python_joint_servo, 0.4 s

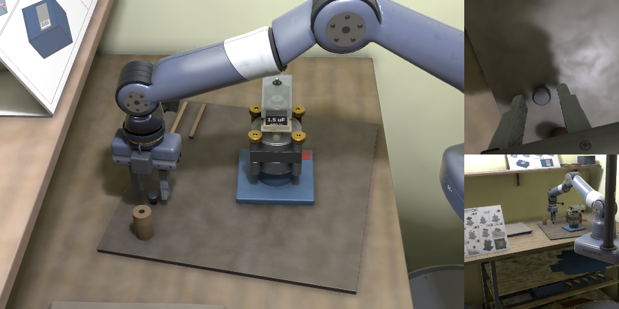R joints 19 71 36 0 72 -80, 674 -207 41, 0 0 -100, -88 48 0, 37. Torso joints 476. Camera 823 742 942, -23 -72 -65, -95 32 -2
arm.servo_j([0.327, 1.247, 0.633, 0.001, 1.261, -1.398])
arm.gripper.move(0.037)
torso.move(0.476)

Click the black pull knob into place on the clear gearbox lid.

arm.servo_j([0.328, 1.266, 0.632, 0.005, 1.244, -1.396])
